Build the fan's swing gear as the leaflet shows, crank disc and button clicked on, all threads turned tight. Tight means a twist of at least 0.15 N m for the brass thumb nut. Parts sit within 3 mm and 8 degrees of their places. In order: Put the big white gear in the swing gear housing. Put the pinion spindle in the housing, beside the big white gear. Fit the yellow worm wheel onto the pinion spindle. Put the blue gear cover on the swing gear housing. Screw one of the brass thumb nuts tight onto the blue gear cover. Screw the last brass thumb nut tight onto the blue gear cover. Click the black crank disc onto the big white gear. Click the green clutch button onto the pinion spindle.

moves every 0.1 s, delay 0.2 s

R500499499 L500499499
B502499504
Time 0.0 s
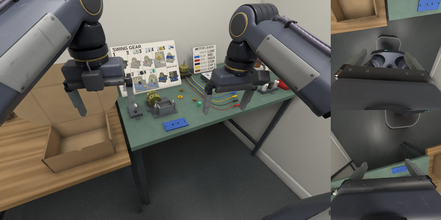C539 R545572336500600500401500483110e573539267 L463561322500600500598500518110e436536257

B508496515
B516491530
B523487544
B530484557
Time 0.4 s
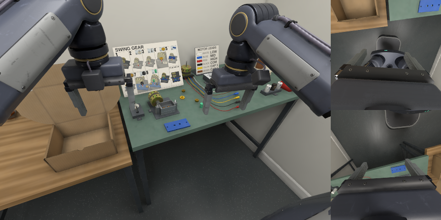C539 R545572336500600500401500483110e573539266 L463561322500600500598500518110e436536258

B535482565
B539481572
L499500499 B541480576
B540481575
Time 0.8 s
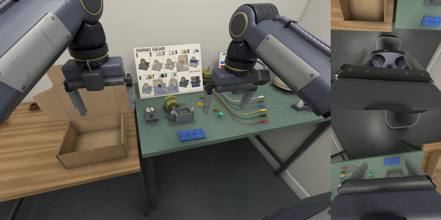C539 R545572336500600500401500483110e573539264 L463561322500600500598500518110e436536257

B538481573
B534483565
B530485556
B523488543
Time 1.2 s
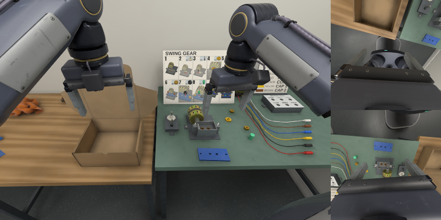C540 R545572336500600500401500483110e573539264 L463561322500600500598500518110e435536256

B515492529
B506496513
R499499497
hold
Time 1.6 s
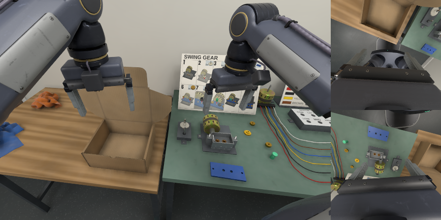C540 R545572336500600500401500483110e573539267 L463561322500600500598500518110e435536256

hold
hold
hold
hold
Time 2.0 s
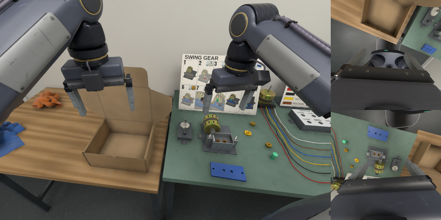C539 R545572336500600500401500483110e573539267 L463561322500600500598500518110e436536257

R497502504500495500500
R493505511500489500460
R488510520500480500460
R484514527500473500460
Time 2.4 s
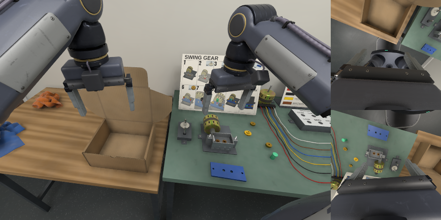C539 R544573338500600500403500476110e573539270 L463561322500600500598500518110e436536257

R482518531500469500460
R481521533501467500460
R481523532501467500460
R482523531501468500460
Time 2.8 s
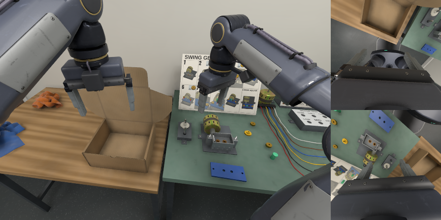C539 R538580349500600499418500443072e571540279 L463561322500600500598500518110e436536257

R482527531500469500460
R483530531500470500470
R483534529500471500500
R485537526501474500500
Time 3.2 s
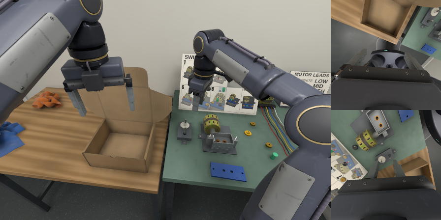C539 R530592364500600499456499410030e566545296 L463561322500600500598500518110e436536257

R488539519501480501500
R492539513501486501500
R496530506501492500500
R499520502
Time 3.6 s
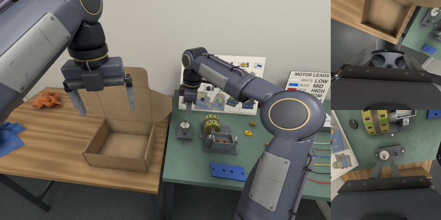C540 R525606372500600500483500401026e564550304 L463561322500600500598500518110e436536256

R500509500
R500502499
hold
hold
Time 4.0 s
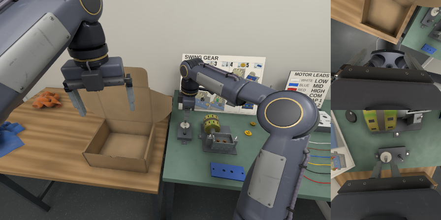C539 R524614374500600500488500401026e565551307 L463561322500600500598500518110e436536257

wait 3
R499499498
hold
hold
R500499499
hold
R500501499
R500506500
R499512500499500500500
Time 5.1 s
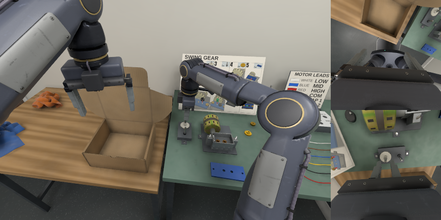C539 R524614373500600500488500401026e565551306 L463561322500600500598500518110e436536257

R499517500
R499517500
R500512500
R500507499
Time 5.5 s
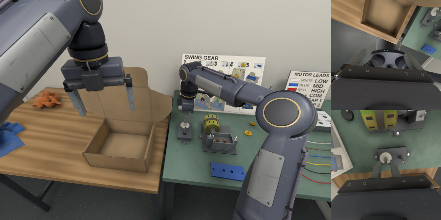C539 R524618374500600499488499401026e565552308 L463561322500600500598500518110e436536257

R500503499
R500501499
R500500499
R500500499500500500474
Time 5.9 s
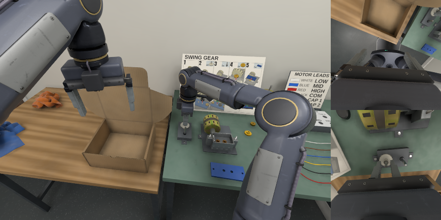C539 R524622374500600499488499401026e565553308 L463561322500600500598500518110e436536257

hold
hold
hold
hold
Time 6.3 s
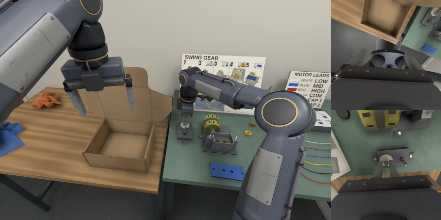C539 R524622374500600499488499401012e565553309 L463561322500600500598500518110e436536257

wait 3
R500491499
R501481498
R505467496
R512458491
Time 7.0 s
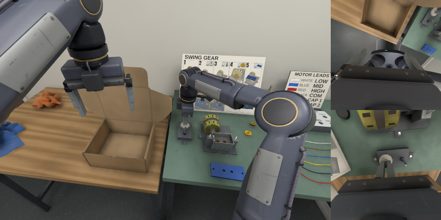C540 R524622374500600499488499401006e565553308 L463561322500600500598500518110e436536256

R523460483
R534466476
R542479472
R546487468500500500500
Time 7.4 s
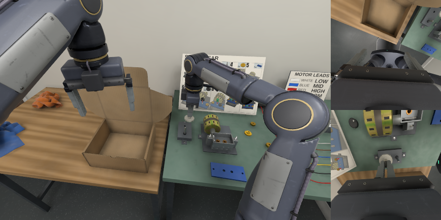C540 R529607370500600500488500401006e567549302 L463561322500600500598500518110e436536256

R547496467
R546503468
R544510470
R537515474
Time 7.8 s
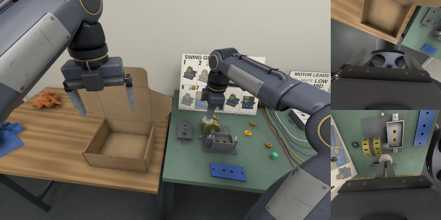C539 R549601357500600500488500401006e575542280 L463561322500600500598500518110e436536257

R525520483
R513523490
R504521496
R501516498
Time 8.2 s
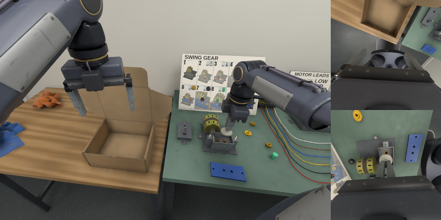C539 R562607349500600500488500401006e575540272 L463561322500600500598500518110e436536257

R500509499
hold
hold
hold
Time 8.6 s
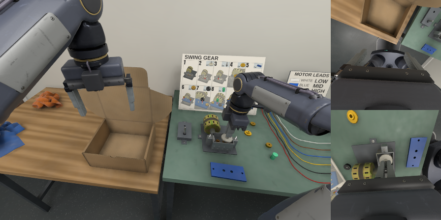C539 R563614348500600500488500401006e576540272 L463561322500600500598500518110e436536257

R499500499
R498502500
R498504500
R499504500
R499504499
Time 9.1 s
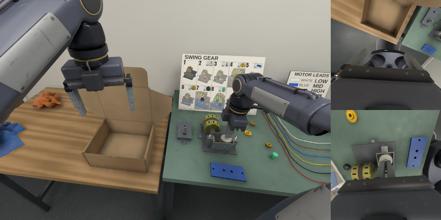C539 R563615348500600500488500401006e576540272 L463561322500600500598500518110e436536257

R500504499
R500504499
R500504499
R499504499
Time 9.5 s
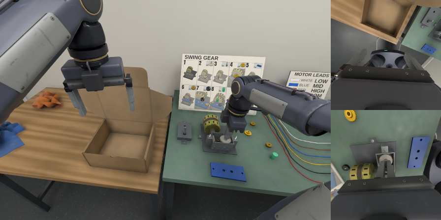C539 R563617348500600500488500401006e576540273 L463561322500600500598500518110e436536257

R499504499
R500503499
hold
hold
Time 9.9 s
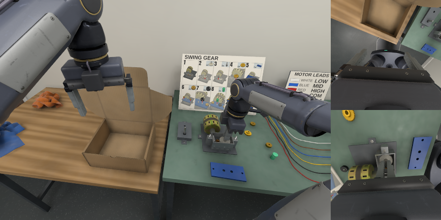C539 R563620348500600500488500401006e576541274 L463561322500600500598500518110e436536257

R500500499500500500510
hold
hold
hold
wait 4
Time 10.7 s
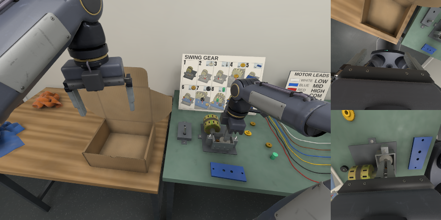C539 R563620348500600500488500401015e576541274 L463561322500600500598500518110e436536257

hold
R499491499
R499483499
R496480500
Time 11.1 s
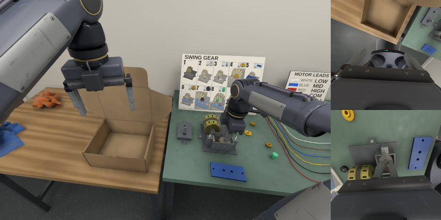C539 R563620348500600500488500401016e576541274 L463561322500600500598500518110e436536257

R491482501501500500510
R478484506
R464488510
R453492514
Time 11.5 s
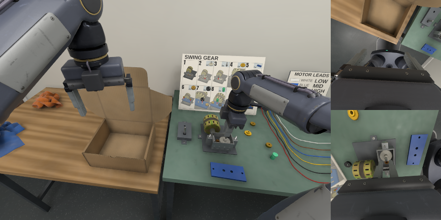C539 R560612349500600501487501401016e576540272 L463561322500600500598500518110e436536257

R447495516e497508534
R446497516
R447500515
R453503513500499500500
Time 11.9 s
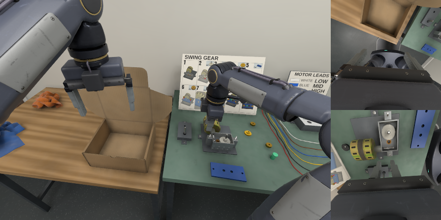C539 R541609355500600500488500401026e575542282 L463561322500600500598500518110e436536257

R463505510
R477508506
R490509503
R497506500
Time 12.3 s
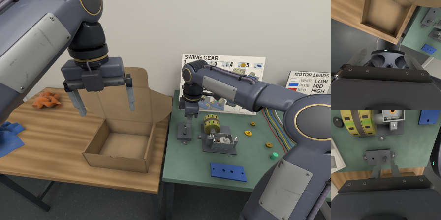C539 R523611360500600500488500401026e569546296 L463561322500600500598500518110e436536257

hold
hold
hold
R501504500
R501509500500501500500
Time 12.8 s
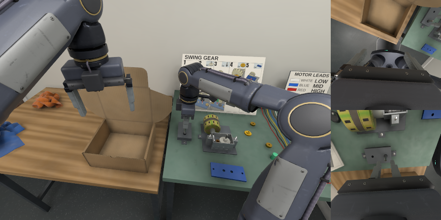C539 R522613361500600500488500401026e568547298 L463561322500600500598500518110e436536257

R501516500
R500519499
R500516499
R500510499
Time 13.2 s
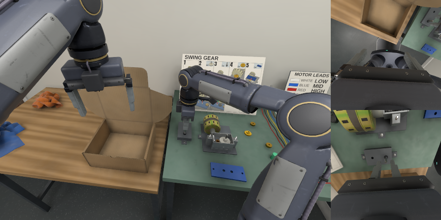C539 R522618361500600500488500401026e568548299 L463561322500600500598500518110e436536257

R500505499
hold
R500500499
R500500499500500500474
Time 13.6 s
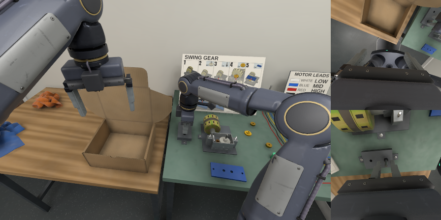C539 R522622361500600500488500401026e568548300 L463561322500600500598500518110e436536257

hold
hold
hold
hold
hold
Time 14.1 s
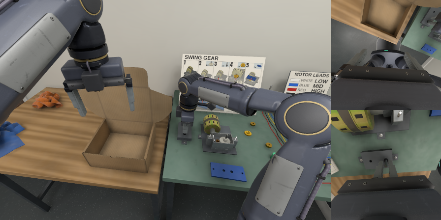C539 R522622361500600500488500401008e569548300 L463561322500600500598500518110e436536257

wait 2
R500491499
R501483499
R507475496
R516473493
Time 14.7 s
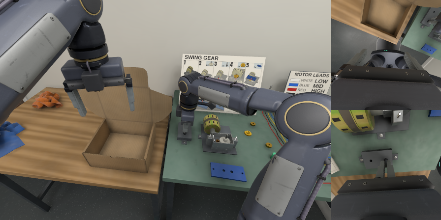C540 R522620361500600500488500401006e568548299 L463561322500600500598500518110e436536257

R530470489
R541470485
R549472481
R549479481
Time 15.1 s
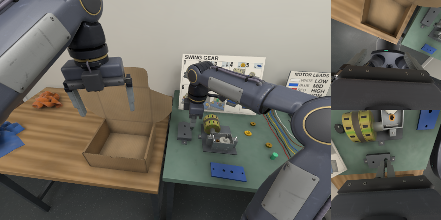C540 R531609358500600500488500401006e571545293 L463561322500600500598500518110e436536257

R547490482
R540503484
R526518489
R513527494
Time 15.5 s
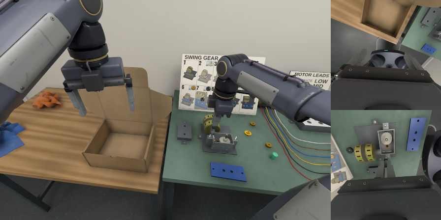C539 R551603351500600500488500401006e575541278 L463561322500600500598500518110e436536257

R505526498
R501519499
R499510499
hold
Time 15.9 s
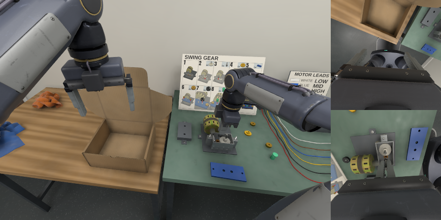C539 R556613349500600500488500401006e576541274 L463561322500600500598500518110e436536257

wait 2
R500500499
R500502499
R500504499
R500505499
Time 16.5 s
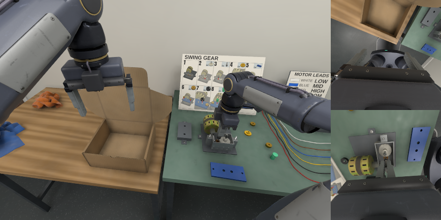C539 R556614349500600500488500401006e576541274 L463561322500600500598500518110e436536257

R500504499
R500504499
R500505499
R500505499
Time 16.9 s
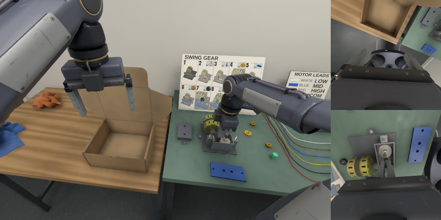C539 R556616349500600500488500401006e576541275 L463561322500600500598500518110e436536257

R500504499
R500504499
R500504499
hold
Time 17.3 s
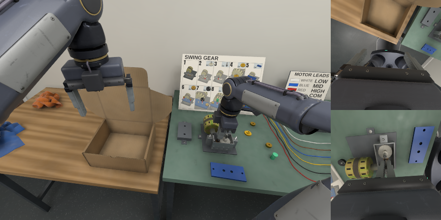C539 R556619349500600500488500401006e576541275 L463561322500600500598500518110e436536257

hold
R500500499500500500510
R500499499
hold
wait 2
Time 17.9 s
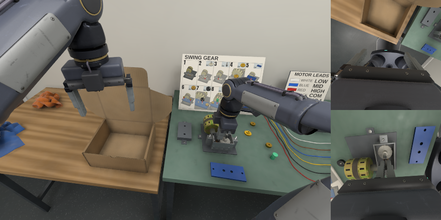C539 R556619349500600500487500401006e576541275 L463561322500600500598500518110e436536257

hold
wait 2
R499491499
R500482499
R504478501
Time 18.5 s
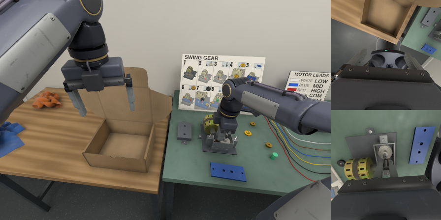C539 R556619349500600500487500401016e576541275 L463561322500600500598500518110e436536257

R511479504500500500517
R527486510
R541494516
R549503519
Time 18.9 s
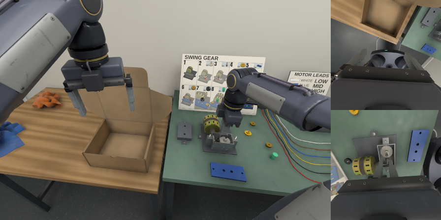C539 R562610351500600500488500401016e576541275 L463561322500600500598500518110e436536257

R552509519
R552515519
R551519519500499499500
R543523517
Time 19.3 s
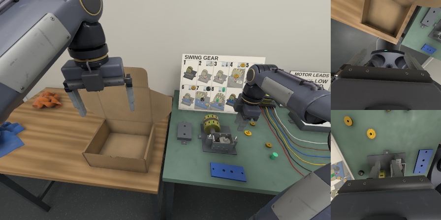C539 R580613358499600500488500401033e578543279 L463561322500600500598500518110e436536257

R534525513e514515518
R520522507
R508516502
R501508500
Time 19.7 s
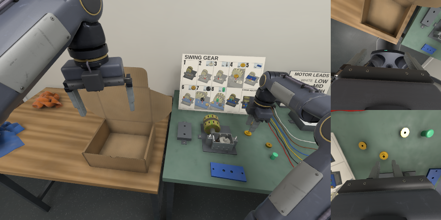C539 R597623365500600499488499401033e583549288 L463561322500600500598500518110e435536257

hold
R499499499
hold
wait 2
R499504500
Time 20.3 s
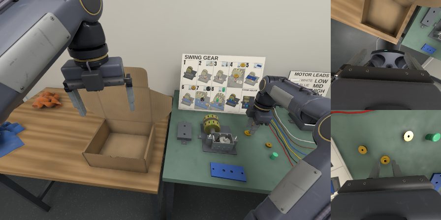C539 R598626365500600500488500401033e585550290 L463561322500600500598500518110e435536257

R499510501
R500513500
R500510500
R499506499
R499503499
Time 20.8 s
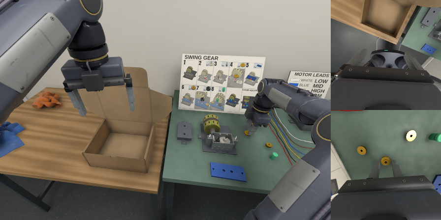C539 R598630366500600500489500401033e585551291 L463561322500600500598500518110e435536257

hold
hold
R499499499500500500467
hold
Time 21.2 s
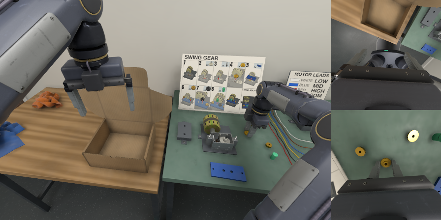C539 R598632366500600500488500401033e585551291 L463561322500600500598500518110e435536257

hold
R500498499
hold
hold
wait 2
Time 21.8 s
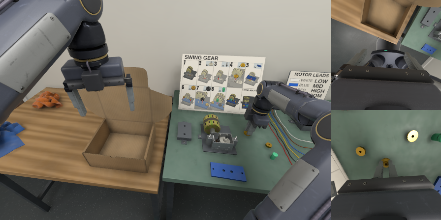C539 R598631366500600500488500401014e586551291 L463561322500600500598500518110e436536257

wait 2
R498494499
R495485498
R486474494
R475467488
R464466484
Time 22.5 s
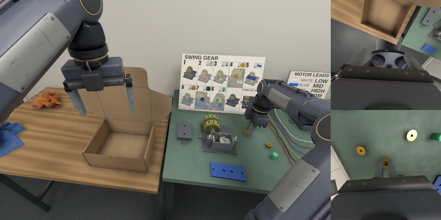C540 R597629366500600500488500401013e585551291 L463561322500600500598500518110e435536257

R458468482
R456474481
R455477481500501501500
R453481480
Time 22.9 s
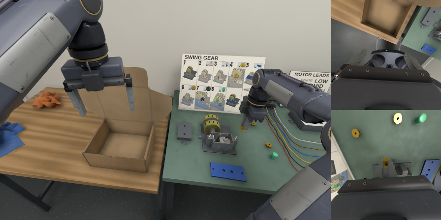C539 R584616360501600500488500401013e580545283 L463561322500600500598500518110e436536257

R454485480
R460492483
R468499486
R480506491
